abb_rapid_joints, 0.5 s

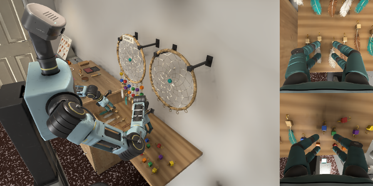R joints 44 14 -65 87 38 -98 136, 454 -42 107, 8 -9 -99, 23 -97 11, 34, tips 19 -25 131, 19 25 131, -19 25 131, -19 -25 131. L joints -38 38 -5 135 3 -64 133, 348 288 98, 53 10 -84, 15 -99 -2, 29, tips 19 23 131, 19 -22 131, -19 -22 131, -19 22 131. Torso joints 866. Base. Camera 100 -715 874, 37 76 -54, 90 -44 -1
T_ROB_R: MoveAbsJ [43.7,14.2,-64.8,87.2,38.0,-97.6,136.0], vmax, fine, tool0;
T_ROB_R: g_MoveTo 34.0;
T_ROB_R: Set_thumb [18.6,-25.3,131.1];
T_ROB_R: Set_index [18.6,24.9,131.3];
T_ROB_R: Set_middle [-18.6,24.9,131.3];
T_ROB_R: Set_ring [-18.6,-24.8,131.3];
T_ROB_L: MoveAbsJ [-38.1,38.3,-5.1,135.4,3.0,-64.3,133.3], vmax, fine, tool0;
T_ROB_L: g_MoveTo 28.9;
T_ROB_L: Set_thumb [18.6,22.7,131.2];
T_ROB_L: Set_index [18.6,-22.3,131.2];
T_ROB_L: Set_middle [-18.6,-22.3,131.2];
T_ROB_L: Set_ring [-18.6,22.1,131.2];
Set_torso [866.4];
Set_base [0.0,0.0,0.0];

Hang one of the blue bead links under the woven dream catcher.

T_ROB_R: MoveAbsJ [45.6,7.1,-65.9,70.0,37.9,-99.1,135.1], vmax, fine, tool0;
T_ROB_R: Set_thumb [18.6,-24.9,130.3];
T_ROB_R: Set_index [18.6,24.8,131.3];
T_ROB_R: Set_middle [-18.6,24.7,131.3];
T_ROB_R: Set_ring [-18.6,-24.7,131.3];
T_ROB_L: MoveAbsJ [-38.1,38.3,-5.0,135.4,3.1,-64.2,133.3], vmax, fine, tool0;
T_ROB_L: g_MoveTo 29.2;
T_ROB_L: Set_thumb [18.6,22.5,131.8];
T_ROB_L: Set_index [18.6,-22.9,131.3];
T_ROB_L: Set_middle [-18.6,-22.9,131.4];
T_ROB_L: Set_ring [-18.6,22.6,131.3];
Set_base [0.1,-0.1,0.0];
